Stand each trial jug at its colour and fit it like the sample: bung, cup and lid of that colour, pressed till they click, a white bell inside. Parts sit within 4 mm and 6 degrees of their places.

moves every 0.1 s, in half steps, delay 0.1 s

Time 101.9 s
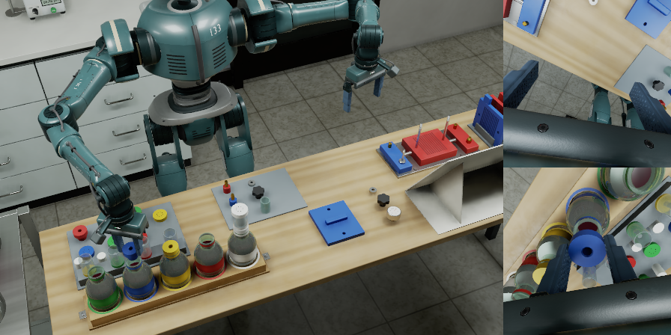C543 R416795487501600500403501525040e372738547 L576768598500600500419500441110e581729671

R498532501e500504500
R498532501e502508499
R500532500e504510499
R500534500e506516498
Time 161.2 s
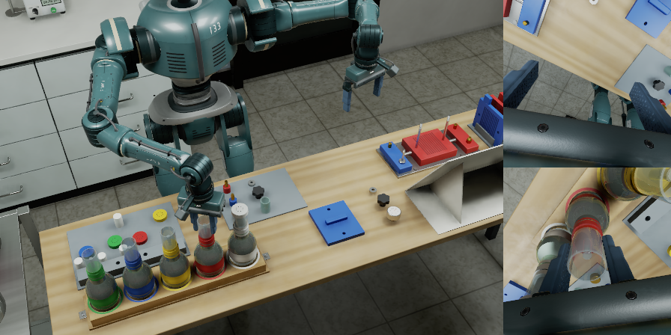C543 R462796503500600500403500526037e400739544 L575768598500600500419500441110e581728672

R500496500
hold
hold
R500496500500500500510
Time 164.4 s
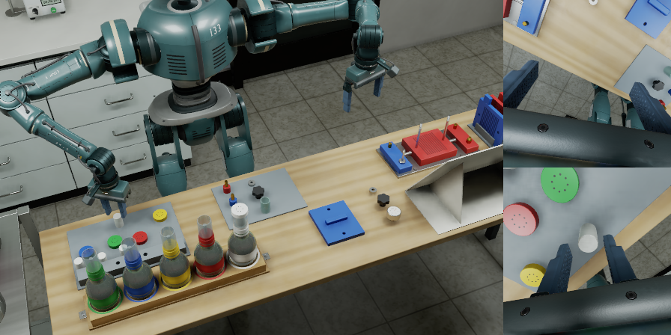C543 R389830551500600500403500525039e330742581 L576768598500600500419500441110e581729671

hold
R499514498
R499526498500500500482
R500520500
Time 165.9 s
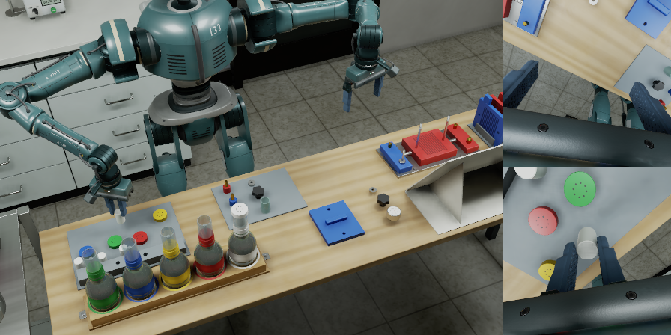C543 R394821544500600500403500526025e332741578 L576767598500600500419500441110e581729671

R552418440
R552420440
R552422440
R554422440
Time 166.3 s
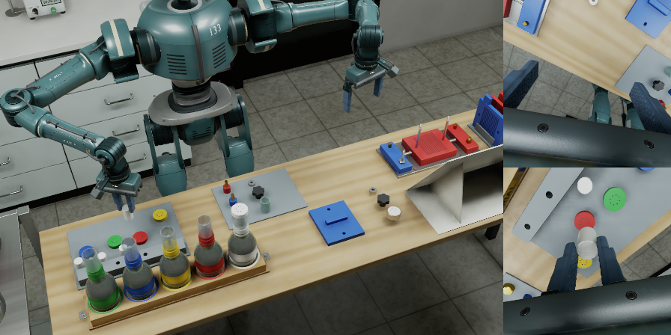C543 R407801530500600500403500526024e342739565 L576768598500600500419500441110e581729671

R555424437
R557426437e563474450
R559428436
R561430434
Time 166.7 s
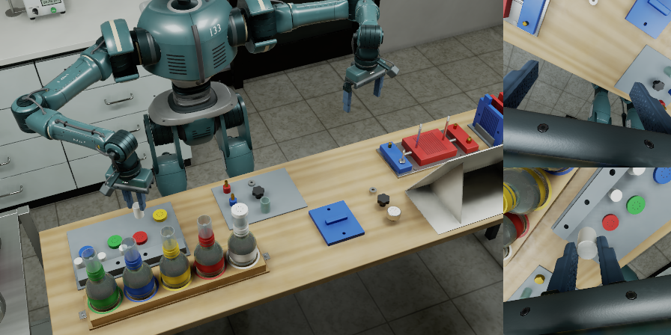C543 R418787517500600500403500526024e352736557 L576768598500600500419500441110e581729671

R564438433
R567456428
R565474428
R554494442
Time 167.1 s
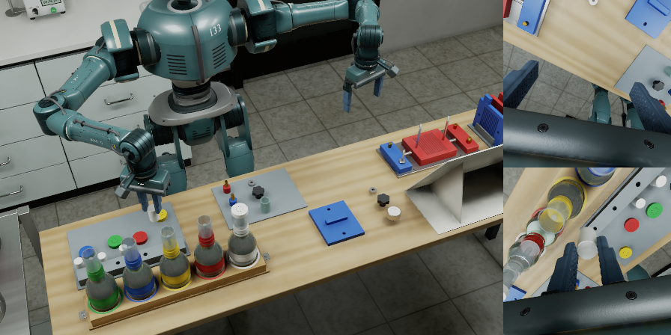C543 R432775502500600501403500526024e371731547 L576768598500600500419500441110e581729671

R538506458
R519508478
R504504493
hold
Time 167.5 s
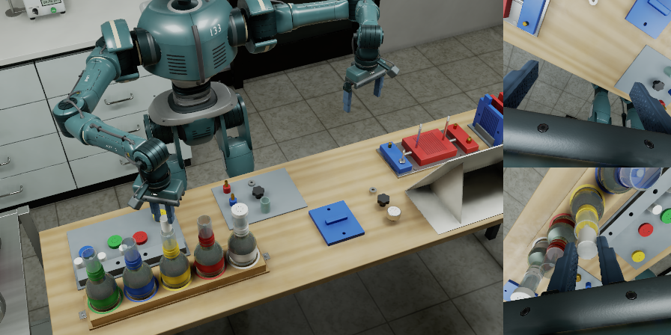C543 R439775495500600500403500525024e384730544 L576768598500600500419500441110e581729671

hold
R499512498
R499524498
R500530500
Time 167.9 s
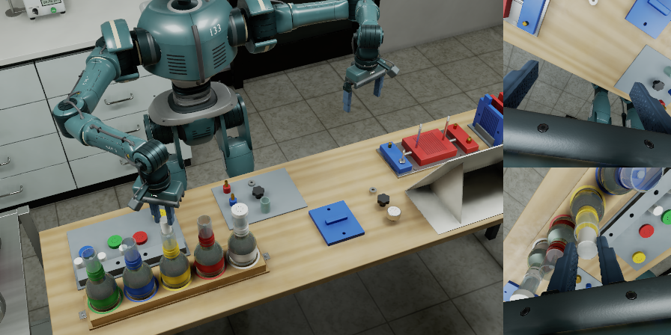C543 R439778495500600500403500526024e384732544 L576768598500600500419500441110e581729671

R500532500e496510501
R500532500e498510501
R500530500e498510501
R500518500
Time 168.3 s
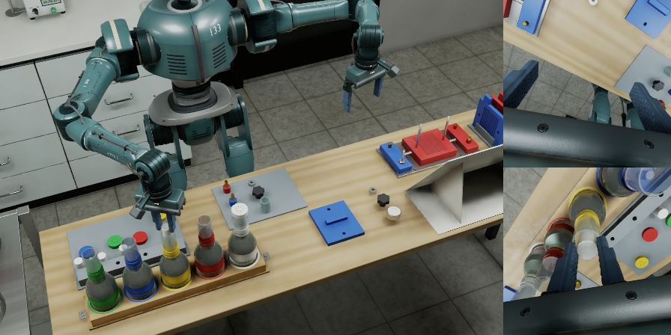C543 R439784495500600500403500526024e383733544 L576768598500600500419500441110e581729671

R500506500
hold
hold
R500500500500500500510
R500500500500500500508
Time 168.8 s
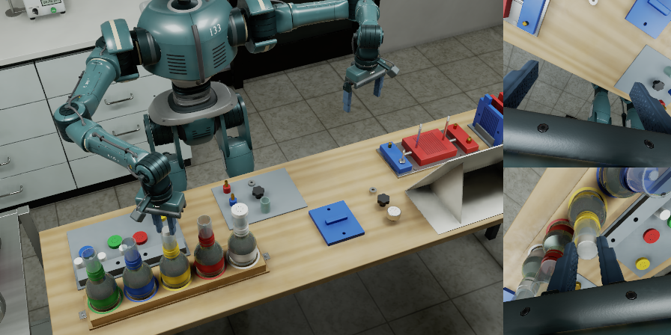C543 R439786495500600500403500526024e383734544 L576768598500600500419500441110e581729671

hold
hold
hold
hold
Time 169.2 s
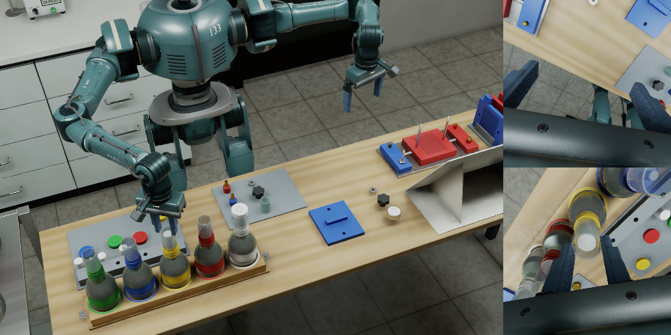C543 R439786495500600500403500526032e383734544 L576768598500600500419500441110e581729671

hold
hold
R481488507500500500505
R459478515500500500507
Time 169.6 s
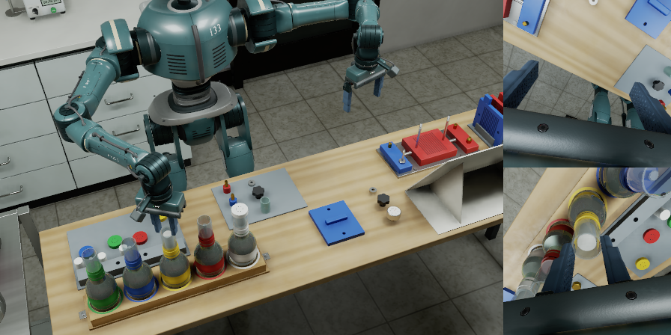C543 R438785495500600500403500525032e381734544 L576768598500600500419500441110e581729671

R430484523
R409500531
R401522533
R403540531
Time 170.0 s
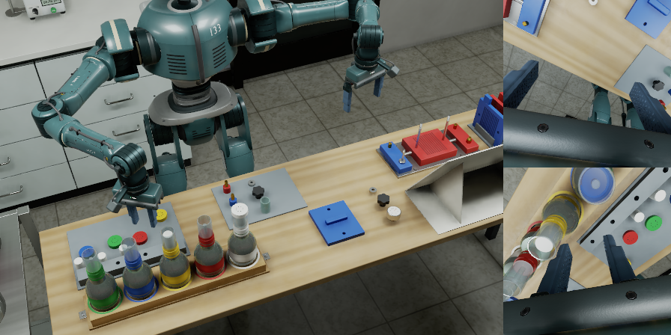C543 R422784501500600499403500526039e368734548 L576768598500600500419500441110e581729671

R410558527e426516541
R420570524e438516540
R428580524e447518540
R432584523e454518537
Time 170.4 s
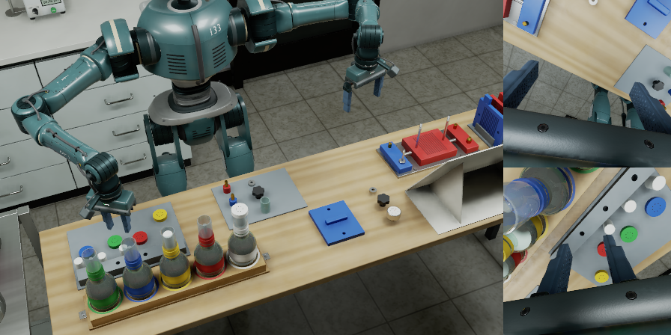C543 R402799507500600500403500526039e349739559 L576768598500600500419500441110e581729671

R435586520
R437588521
R443588520
R453584517
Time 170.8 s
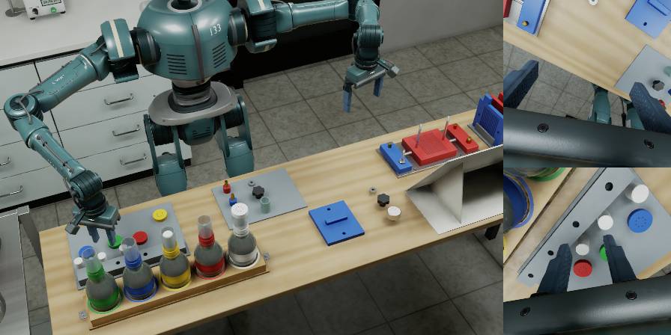C543 R389816511500600500403500525039e343742565 L576768598500600500419500441110e581729671

R472570510
R486554504
R496528501
hold
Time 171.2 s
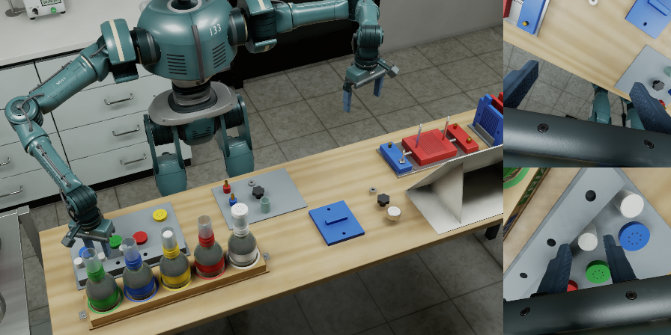C543 R384830513500600500403500526039e341746568 L576768598500600500419500441110e581729671

hold
hold
R502500499502500499500
R502508499
R500520500
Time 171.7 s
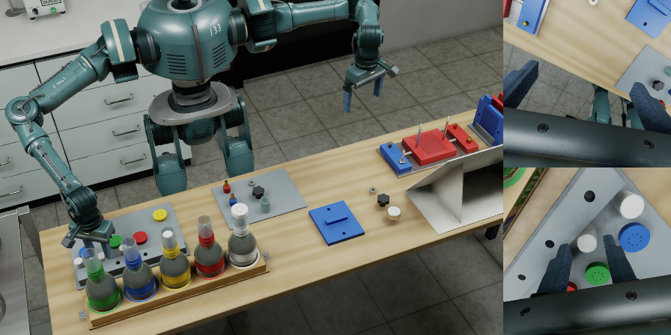C543 R384830513500600500403500525039e342747567 L576768598500600500419500441110e581729671

R500524500
hold
hold
hold
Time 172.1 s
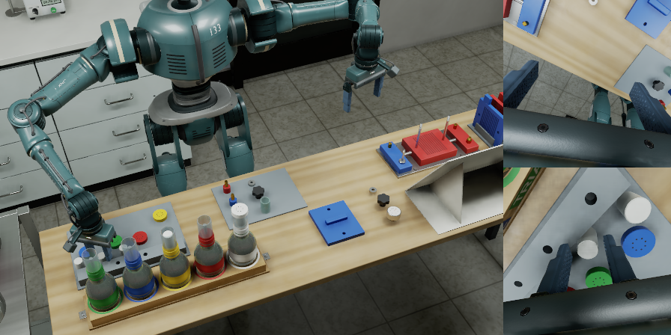C543 R384834513500600501403500525039e342748567 L576768598500600500419500441110e581729671

R500500500500500500482
hold
hold
hold
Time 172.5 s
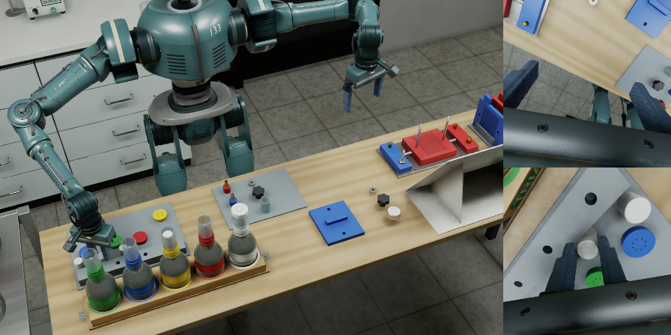C543 R384834513500600501403500525024e342748567 L576768598500600500419500441110e581729671

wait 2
R501500502500500500496
hold
R498500501
hold
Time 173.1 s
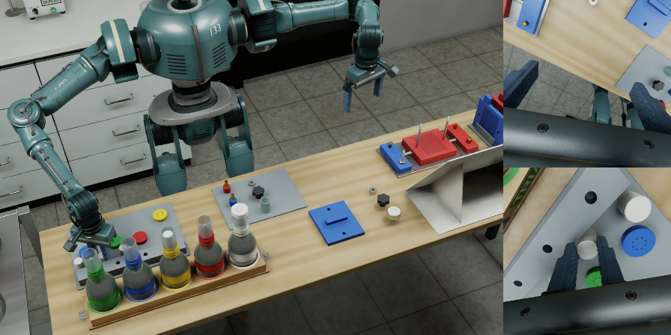C543 R384834513500600501403500525024e342748567 L576768598500600500419500441110e581729671

hold
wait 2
R500472500
R501442498
R503418495e487468506
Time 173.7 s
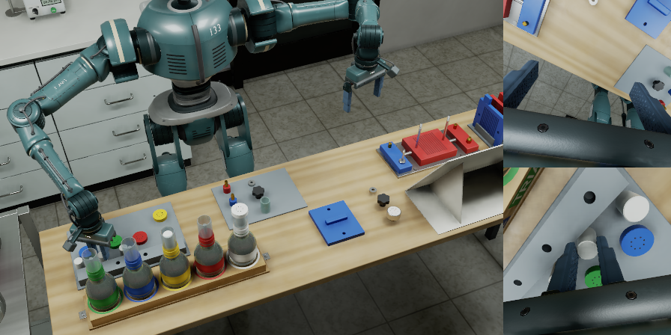C543 R384830513500600500403500525024e341746568 L576768598500600500419500441110e581729671

R504404493e487464506
R505398486
R505398482
R505400474
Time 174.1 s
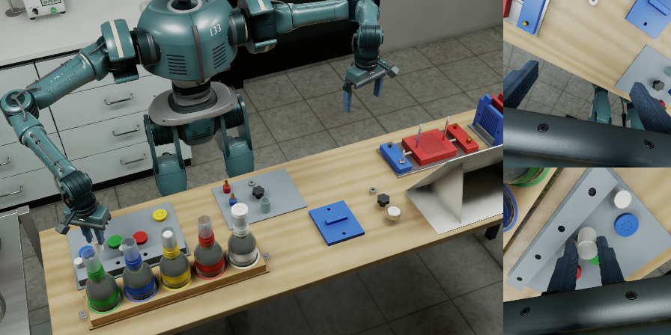C543 R385809511500600500403500525024e339739568 L576768598500600500419500441110e581729671

R507402467
R510406460
R512410451499500502500
R513418441
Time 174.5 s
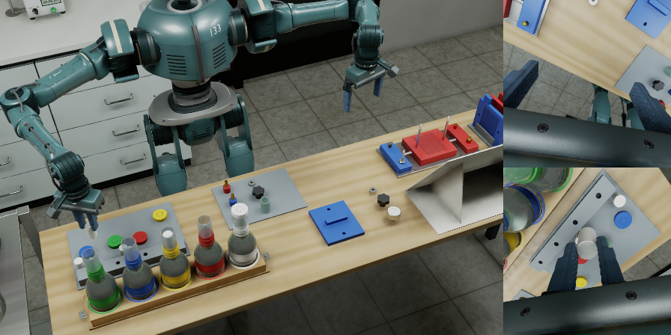C543 R386790505501600501403500526024e342736565 L576768598500600500419500441110e581729671

R516430429e560470453 Le501500502
R520454420
R523478417
R518498431
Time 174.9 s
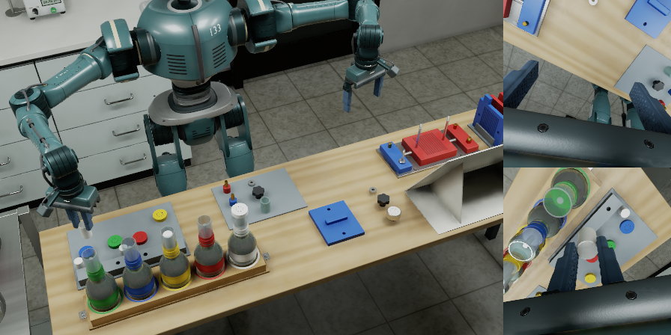C543 R390775488500600501403500526024e360730552 L576768598500600500419500441110e581729671

R512506451
R505508474
hold
hold
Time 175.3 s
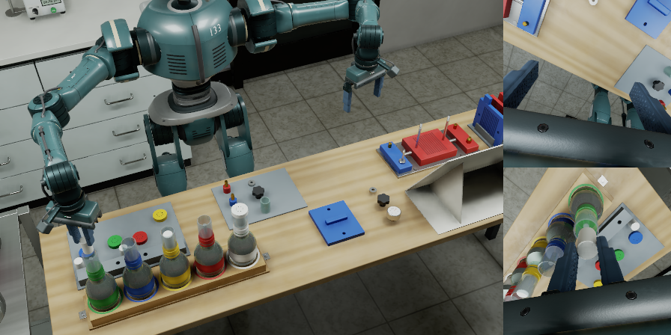C543 R392775479500600500403500526024e368730548 L576768598500600500419500441110e581729671

hold
R500512500
R499524498
R499532498
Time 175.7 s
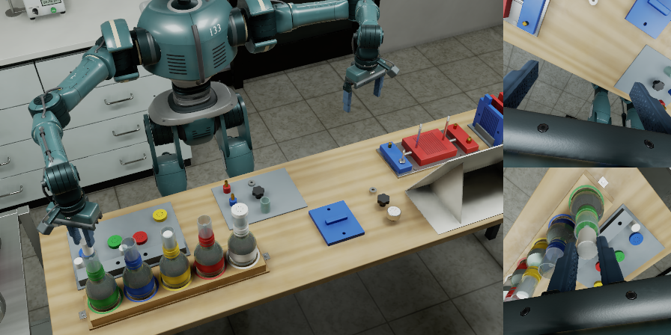C543 R392777479499600500403499526024e367731548 L576768598500600500419500441110e581729671

R500532500
R500532500
R500530500
R500520500
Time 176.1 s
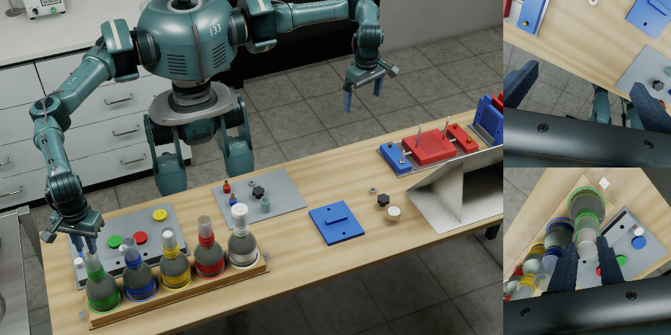C543 R392784478499600500403500526024e367734549 L576768598500600500419500441110e581729671

hold
hold
hold
R502500499500500500510
R500500500500500500508
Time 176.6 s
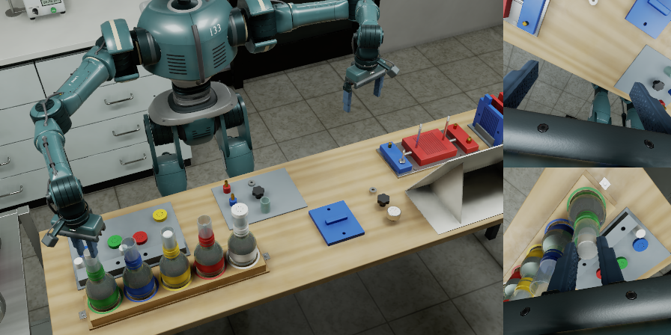C543 R392786478499600500403500526024e367734549 L576768598500600500419500441110e581729671

hold
hold
hold
hold
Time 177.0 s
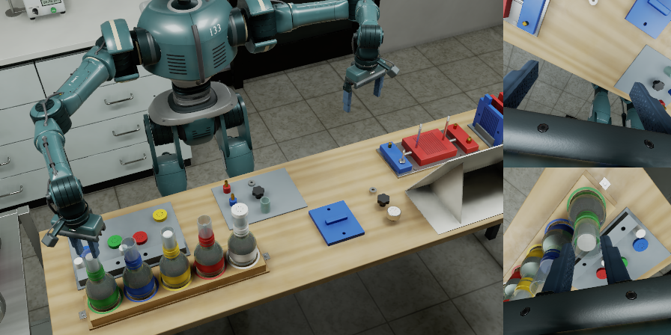C543 R392786478499600500403500526032e367734549 L576768598500600500419500441110e581729671

R490486515500500500505
R477476535500500500507
R458488559e418494543
R446512575e408502556
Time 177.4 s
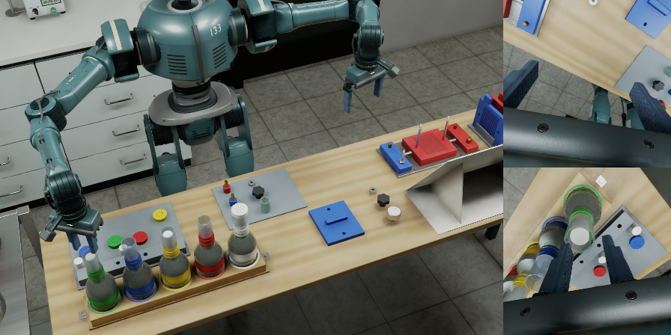C543 R389783484499600500403500526039e357733554 L576768598500600500419500441110e581729671

R444542576e413510561
R451568563501500498500
R460588550
R466596541
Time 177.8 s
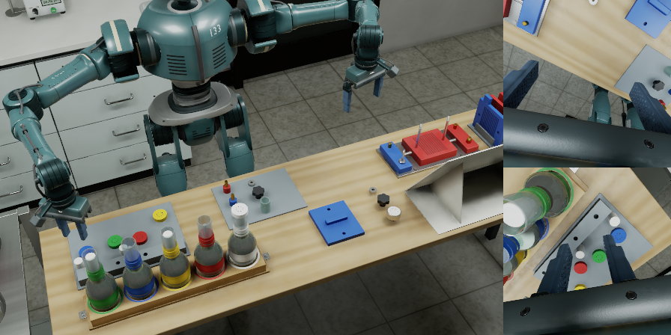C543 R379791497500600500403500526039e344736563 L576768598500600500419500441110e581730671

R466600536
R467600532
R473598530
R478594525
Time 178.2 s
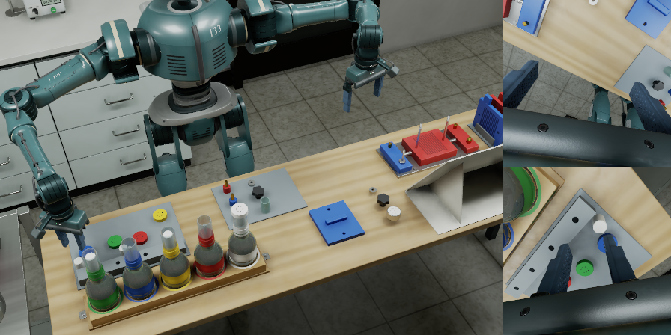C543 R371815506500600500403500526039e337742571 L576768598500600500419500441110e581729671

R486576516
R494552508
R499526502
R500508500
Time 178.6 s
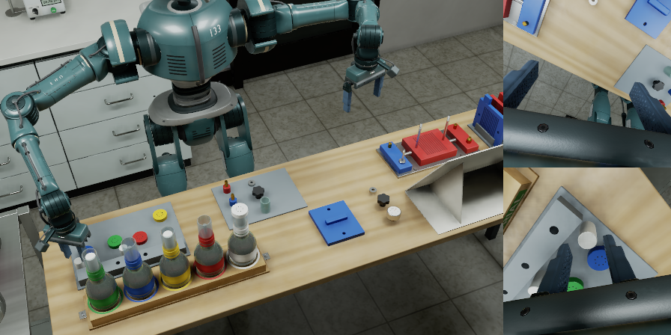C543 R368829509500600500403500526039e338745571 L576768598500600500419500441110e581729671

hold
hold
hold
R502514499e507500494
R500526500500500500482e509506493
